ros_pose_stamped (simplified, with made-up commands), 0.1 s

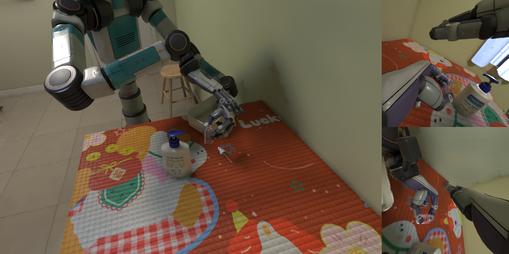R 599 -202 938, 9 -33 -94, 97 26 0, 25, tips 59 102 75, 26 138 95, 4 147 100, -17 135 99, -42 117 85. L 604 -205 858, -35 -86 -37, -92 38 0, 21, tips 15 -30 121, 23 -66 123, 7 -66 122, -8 -29 64, -17 -31 56. Camera 834 -674 1319, -42 64 -64, 86 51 -6
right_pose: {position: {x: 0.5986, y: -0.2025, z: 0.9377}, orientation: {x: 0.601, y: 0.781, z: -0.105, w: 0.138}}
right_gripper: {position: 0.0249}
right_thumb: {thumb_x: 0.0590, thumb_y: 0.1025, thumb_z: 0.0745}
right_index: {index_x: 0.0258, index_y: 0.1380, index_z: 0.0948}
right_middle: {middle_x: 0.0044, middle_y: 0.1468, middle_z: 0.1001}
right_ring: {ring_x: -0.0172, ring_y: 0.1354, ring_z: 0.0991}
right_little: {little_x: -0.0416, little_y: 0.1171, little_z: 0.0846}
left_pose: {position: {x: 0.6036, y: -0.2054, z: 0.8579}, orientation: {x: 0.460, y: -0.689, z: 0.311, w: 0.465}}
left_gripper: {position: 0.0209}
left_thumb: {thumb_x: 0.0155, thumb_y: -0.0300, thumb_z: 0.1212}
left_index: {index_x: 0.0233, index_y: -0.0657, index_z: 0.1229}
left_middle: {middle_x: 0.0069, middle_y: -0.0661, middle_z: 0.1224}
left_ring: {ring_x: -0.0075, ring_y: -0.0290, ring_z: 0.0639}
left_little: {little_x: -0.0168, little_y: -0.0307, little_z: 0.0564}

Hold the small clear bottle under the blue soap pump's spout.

right_gripper: {position: 0.0019}
right_thumb: {thumb_x: 0.0520, thumb_y: 0.0805, thumb_z: 0.0875}
right_index: {index_x: 0.0168, index_y: 0.0860, index_z: 0.1228}
right_middle: {middle_x: 0.0034, middle_y: 0.0858, middle_z: 0.1231}
right_ring: {ring_x: -0.0162, ring_y: 0.1004, ring_z: 0.1171}
right_little: {little_x: -0.0396, little_y: 0.1011, little_z: 0.0966}
left_gripper: {position: 0.0059}
left_thumb: {thumb_x: 0.0180, thumb_y: -0.0564, thumb_z: 0.1102}
left_index: {index_x: 0.0221, index_y: -0.0506, index_z: 0.1188}
left_middle: {middle_x: 0.0058, middle_y: -0.0513, middle_z: 0.1164}
left_ring: {ring_x: -0.0079, ring_y: -0.0289, ring_z: 0.0631}
left_little: {little_x: -0.0161, little_y: -0.0307, little_z: 0.0572}
